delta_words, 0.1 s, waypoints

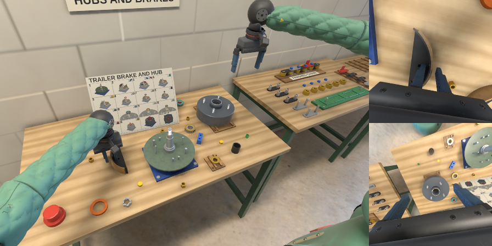R 280 374 804, 0 100 0, -92 0 -39, 110. L -276 719 573, 0 100 0, -90 0 -44, 26. Base. Camera 757, 4 66 75, 100 -6 0

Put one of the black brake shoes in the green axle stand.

R left 1 tipaway 0 L right 0 close 26 B500500500
